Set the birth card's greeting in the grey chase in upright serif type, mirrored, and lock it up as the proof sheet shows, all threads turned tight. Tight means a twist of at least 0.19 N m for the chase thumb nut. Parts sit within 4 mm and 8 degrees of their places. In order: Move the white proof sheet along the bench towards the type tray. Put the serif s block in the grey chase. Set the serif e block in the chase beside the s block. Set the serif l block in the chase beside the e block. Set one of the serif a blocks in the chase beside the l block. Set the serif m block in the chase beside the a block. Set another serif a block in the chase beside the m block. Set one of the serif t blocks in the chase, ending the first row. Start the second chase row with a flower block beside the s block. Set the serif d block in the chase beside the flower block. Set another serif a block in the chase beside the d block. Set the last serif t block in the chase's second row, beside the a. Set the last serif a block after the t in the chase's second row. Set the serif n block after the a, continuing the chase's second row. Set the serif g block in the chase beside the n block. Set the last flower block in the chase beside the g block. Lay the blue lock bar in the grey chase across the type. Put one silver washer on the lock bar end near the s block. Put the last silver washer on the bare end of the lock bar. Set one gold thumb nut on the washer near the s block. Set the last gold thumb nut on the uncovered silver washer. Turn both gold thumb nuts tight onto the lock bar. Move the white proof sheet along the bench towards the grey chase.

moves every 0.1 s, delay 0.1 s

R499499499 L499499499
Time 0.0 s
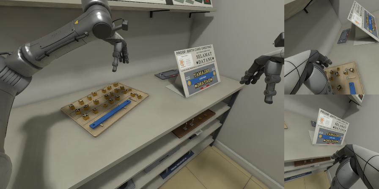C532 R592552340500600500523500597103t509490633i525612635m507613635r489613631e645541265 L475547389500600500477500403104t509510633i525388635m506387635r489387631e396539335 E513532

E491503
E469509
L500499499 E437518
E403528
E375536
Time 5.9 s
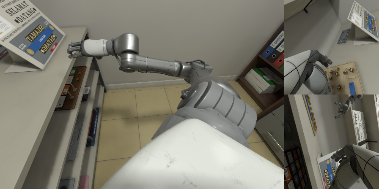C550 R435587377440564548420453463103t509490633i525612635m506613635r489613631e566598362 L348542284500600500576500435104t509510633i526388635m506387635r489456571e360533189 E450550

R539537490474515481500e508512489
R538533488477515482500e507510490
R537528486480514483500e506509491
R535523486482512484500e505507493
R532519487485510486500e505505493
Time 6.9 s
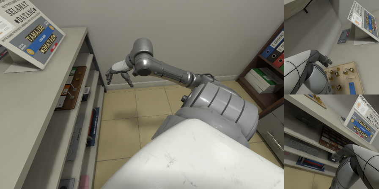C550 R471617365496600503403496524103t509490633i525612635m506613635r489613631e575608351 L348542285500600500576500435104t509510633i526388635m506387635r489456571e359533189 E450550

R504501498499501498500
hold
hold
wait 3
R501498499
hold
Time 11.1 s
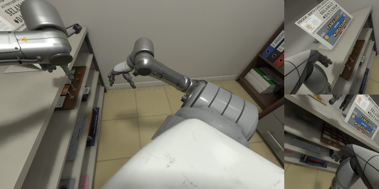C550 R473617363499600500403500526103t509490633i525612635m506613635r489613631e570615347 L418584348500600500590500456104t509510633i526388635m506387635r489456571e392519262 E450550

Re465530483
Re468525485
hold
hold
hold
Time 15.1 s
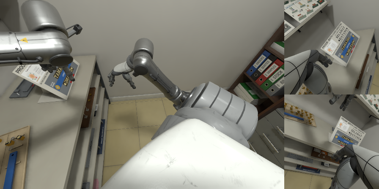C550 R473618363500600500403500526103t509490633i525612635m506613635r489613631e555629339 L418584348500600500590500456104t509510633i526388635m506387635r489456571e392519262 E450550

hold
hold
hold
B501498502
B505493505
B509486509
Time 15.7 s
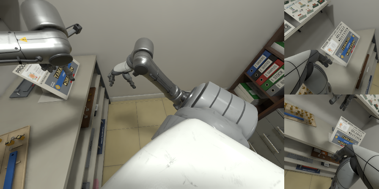C550 R473617363500600500403500526103t509490633i525612635m506613635r489613631e556629339 L418583348500600500590500456104t509510633i526388635m506387635r489456571e392519262 E450550

B513480512
B517474516
L501499500 B521468521
B525463525
B528458527
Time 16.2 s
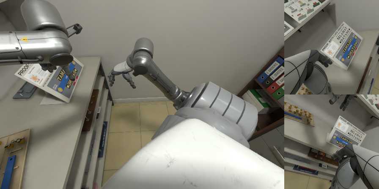C550 R473617364500600500403500526103t509490633i525612635m506613635r489613631e556629337 L418584349500600500590500456104t509510633i526388635m506387635r489456571e392520261 E450550

B531454530
B534451533
B537447535
B538444536
B540442538
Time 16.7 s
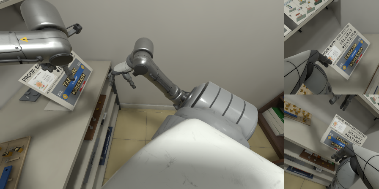C550 R473617363500600500403500526103t509490633i525612635m506613635r489613631e556629335 L418584349500600500590500456104t509510633i526388635m506387635r489456571e392520260 E450550

B541441539
B541440540
B542439540
R500498498 B542440540
B541441539
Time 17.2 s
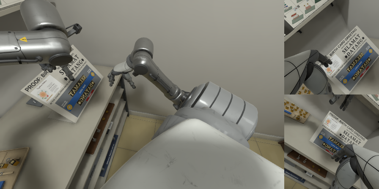C550 R473617363500600500403500526103t509490633i525612635m506613635r489613631e556629335 L418583348500600500590500456104t509510633i526388635m506387635r489456571e392519260 E450550

B539443538
B538445536
B536448534
B533451532
B530455529
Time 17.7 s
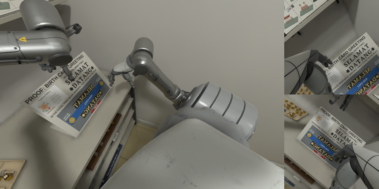C550 R473617363500600500403500526103t509490633i525612635m506613635r489613631e556629335 L418583348500600500590500456104t509510633i526388635m506387635r489456571e392519259 E450550

B527460526
B524465523
B520470520
B516476516
B512482512
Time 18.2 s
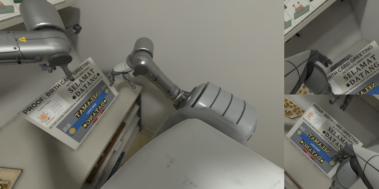C550 R473617362500600500403500526103t509490633i525612635m506613635r489613631e556629337 L418584348500600500590500456104t509510633i526388635m506387635r489456571e392519260 E450550

B508488508
hold
hold
hold
hold
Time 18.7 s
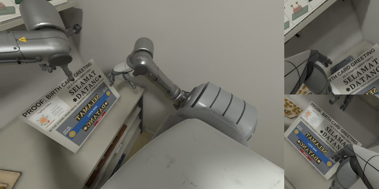C550 R473617363500600500403500526103t509490633i525612635m506613635r489613631e555629339 L418583348500600500590500456104t509510633i526388635m506387635r489456571e392519261 E450550

hold
hold
E511500
E534500
L500498497 E566500
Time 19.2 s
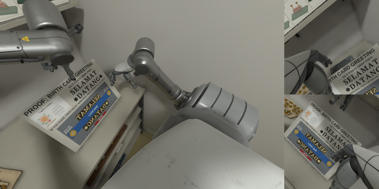C550 R476617363500600500404500528103t509490633i525612635m506613635r489613631e557629338 L420584350500600500589500454104t509510633i526388635m506387635r489456571e393519264 E451550

E599499
E627498
E646498
E655498
E652498
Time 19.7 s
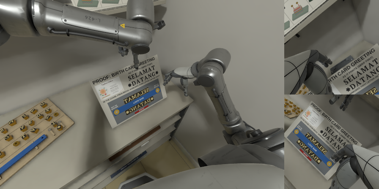C550 R552617354500600500436500576103t509490633i525612635m506613635r489613631e605629288 L498584374500600500549500413104t509510633i526388635m506387635r489456571e427519317 E485550

E639498
E616498
E585499
E550500
hold
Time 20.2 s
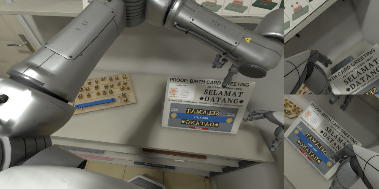C549 R614618297500600500495500600103t509490633i525612635m506613635r489613631e617629212 L583584346500600500486500401104t509510633i526388635m506387635r489456571e493520343 E522549

hold
hold
hold
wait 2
L501505508496500501500t501496501i500503501m500502500
L504512517491500502500t501493501i500506501m500506500
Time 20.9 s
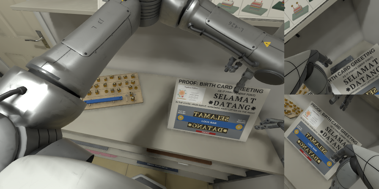C549 R617618291500600500500500600103t509490633i525612635m506613635r489613631e616629206 L589584341500600500481500402104t509510633i526388635m506387635r489456571e499520343 E525549

L506520527486500502500t502490500i500509500m500509500
L508524532483500502500t502490500i500510500m500510500
L508528533482500503500t502490500i500509499m500510500
L508530529483500503500t502490500i500510500m500511500
L504531513489500501500t502490500i500510500m500511500
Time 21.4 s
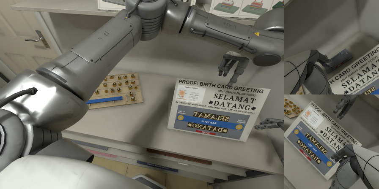C549 R618618291500600500500500600103t509490633i525612635m506613635r489613631e616629206 L593595354494596474481473405080t511497634i526401636m506399635r489456571e500532346 E525549

L499531498495500500500t502489500i500511500m500511500e505520500
L497525490t502490500i500511500m500511500
L496516491t502490500i500511500m500511500
L497508494500500500500t500499500i500501500m500503500
Lt500490499i499506499m500505499r500500499
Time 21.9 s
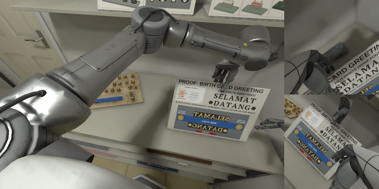C549 R617617291500600500500500600103t509490633i525612635m506613635r489613631e616629206 L594609355493593464482463409047t513481634i526418636m506417635r489456571e502541346 E525549

Lt500501500i500502500m500501500r499500500
Lt500498500i500505500m500505500r499500500
Lt500498500i500501500m500502500r500500501
Lt501483497i499507499m500507498r501500498
Lt500501500i500501500m500501500r501500500
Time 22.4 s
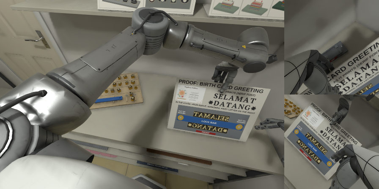C549 R617617291500600500500500600103t509490633i525612635m506613635r489613631e616629206 L594610354492593463482462409038t514477634i525423635m506422635r489456571e502542346 E525549

Lt500501501i500503501m500503501
Lt499503502i501503501m500503502
Li500505500m500504500
Lt501495500i500507500m500506500
Lt501494500i500506500m500506500
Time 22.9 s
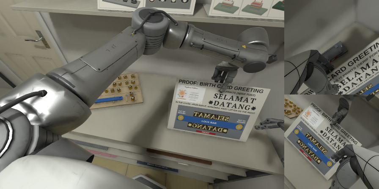C549 R617617291500600500500500600103t509490633i525612635m506613635r489613631e616629206 L594609354492593463482462409028t515472634i526428636m506428636r490456571e502541346 E525549

Li500506500
Lt501495500i500507500m500506500
Lt501495500i500506500m500506500
Lt501495500i500507500m500506500
Lt501495500i500507499m500506499
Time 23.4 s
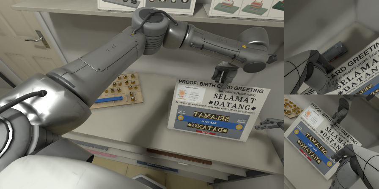C549 R617617291500600500500500600103t509490633i525612635m506613635r489613631e616629206 L594609354492593463482462409011t516464634i526438636m506437636r490456571e502541346 E525549

Lt501495500m500506499
Lt501495500i500502500m500505500
L498497495501500499500t500497499i499503499m500501499
L496493488504500499500t502480492i497511495m500508495r500500498
L494489478507500499500t504465482i495519491m499516490r500500497
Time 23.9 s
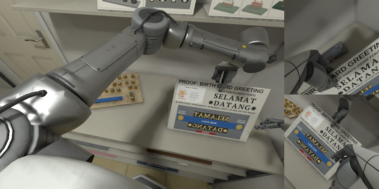C549 R617617291500600500500500600103t509490633i525612635m506613635r489613631e616629206 L594609354493593464482463409000t517459635i526443636m506443636r490456571e502541346 E525549

L493485470509500498500t506458475i494523488m498520487
L492481467510500498500t505460476r500500497
L492477470509500498500t505460477i495524488r500500497e502479495
L495471478506500499500t505461477r500500497e503476493
L497465489503500500500t505461477r500500497
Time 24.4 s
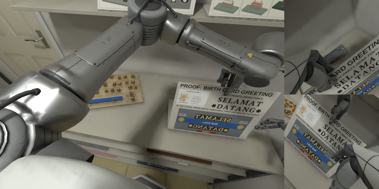C549 R617617291500600500500500600103t509490633i525612635m506613635r489613631e616629206 L591602340496598479481479404000t517456633i525444636m507444634r490456567e500533346 E525549

L498464497t505460477r500499497
L498469500t505460477r500499497
L498479500t505460477r499499497
L499489499t505460477
L499496499t505460477m498519489r499499498
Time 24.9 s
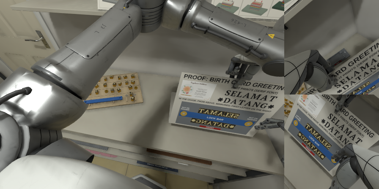C549 R617618291500600500500500600103t509490633i525612635m506613635r489613631e616629206 L590587338497598482481482404000t517457634i526444636m507444634r489455562e499523344 E525549

Lt505460477r500498499
Lt505460477
L493498501500499500500t505460477m498519488
L484498503500497500500t505460477
L476498505500496500500t505460477i494523488
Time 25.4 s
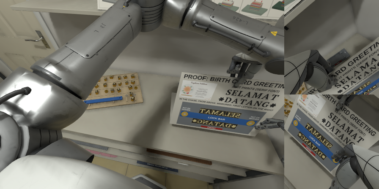C549 R617618291500600500500500600103t509490633i525612635m506613635r489613631e615629206 L590586338496598482481481403000t517457634i526444636m507444635r489453560e499523344 E525549

L471498506500495500500t504460477
L468498507500494500500t504460477e478496510
L465498507499493500500t504460477i494523488e476495510
L460498508499492500500t504460477e471495511
L455498510500492501500t504460477
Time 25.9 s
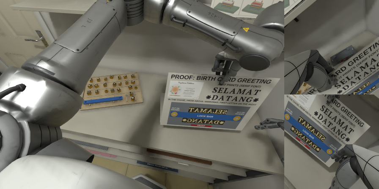C549 R617617291500600500500500600103t509490633i525612635m506613635r489613631e616629206 L575586342499598482491481402000t517457634i525444636m507444635r489453560e487521350 E525549

L450498511500491501500t504460477
L446499512500490501500t504460477
L442499513499489501500t504460477
L438498514499488501500t504460477e448495506
L434498515500487501500t504460477e443495503
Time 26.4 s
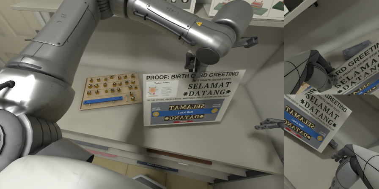C549 R618617291500600500500500600103t509490633i525612635m506613635r489613631e616629206 L549586348502598482508481402000t517457634i526444636m507444635r489453560e465519356 E525549

L431498516500487501500t504460477e440497500
L429498516500487501500t504460477e436499496
L429498516499486501500t504460477e436499491
L429499516499486501500t504460477e436499485
L429499516500486501500t504460477
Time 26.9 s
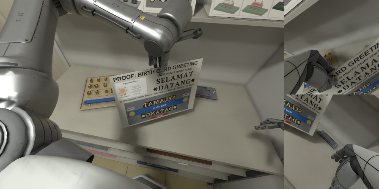C549 R618618291500600500500500600103t509490633i525612635m506613635r489613631e616629206 L514586356507598482531481407000t517457634i526444636m507444635r489453560e431518355 E525549

L429499516500486501500t504460477
L430498516500487501500t504460477
L430498516500487501500t504460477
L429498516500486501500t504460477
L430498516500486501500t504460477
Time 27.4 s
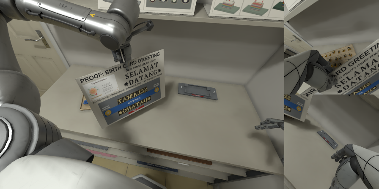C549 R618617291500600500500500600103t509490633i525612635m506613635r489613631e616629206 L478586365511598484553481417000t517457634i526444636m507444635r489453560e398519341 E525549

L430499515500486501500t504460477
L430498516500486501500t504460477
L430498516500486501500t504461477
L430498515500486501500t504461477
L430498515501487501500t504461477
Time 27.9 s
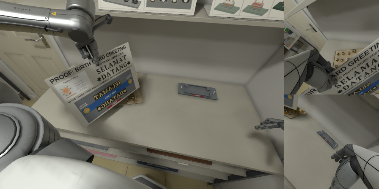C549 R618617291500600500500500600103t509490633i525612635m506613635r489613631e617629206 L441586374514598487572480434000t517457634i526444636m507444635r489453560e375522319 E525549

L431498516501487501500t504461477
L430498516500486501500t504461477
L430498516500486501500t504461477
L430498515501486501500t504461477
L430498515501486501500t504461477e494503489
